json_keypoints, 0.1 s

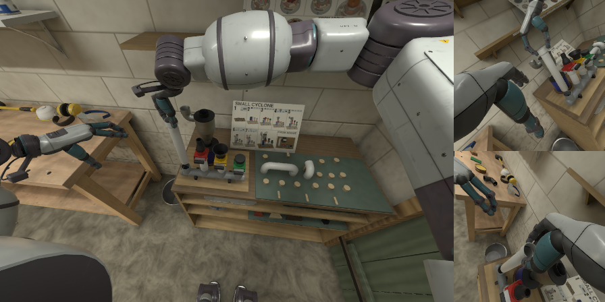R 560 273 401, 0 1 -100, 70 71 1, 38, tips 21 29 153, 30 88 155, 6 88 154. L 444 482 335, 36 -20 -91, -79 45 -41, 119, tips 21 14 152, 30 -130 154, 6 -130 154. Base. Camera 120 8 755, 65 7 -75, 11 -99 0
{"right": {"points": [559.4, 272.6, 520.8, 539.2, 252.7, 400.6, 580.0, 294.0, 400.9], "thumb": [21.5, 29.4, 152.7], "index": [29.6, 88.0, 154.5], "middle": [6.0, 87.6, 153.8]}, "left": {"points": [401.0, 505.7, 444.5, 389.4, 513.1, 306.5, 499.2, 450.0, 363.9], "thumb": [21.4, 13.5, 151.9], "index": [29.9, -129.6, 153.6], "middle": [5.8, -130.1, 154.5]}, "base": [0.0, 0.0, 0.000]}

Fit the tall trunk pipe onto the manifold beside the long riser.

{"right": {"points": [559.7, 272.8, 521.0, 544.7, 258.2, 400.9, 575.0, 289.0, 401.2], "thumb": [24.5, 58.4, 143.8], "index": [28.8, 67.0, 148.6], "middle": [6.3, 79.4, 151.1]}, "left": {"points": [401.1, 506.2, 443.8, 389.4, 513.5, 305.8, 499.3, 450.4, 363.1]}, "base": [-0.1, 0.1, 0.000]}
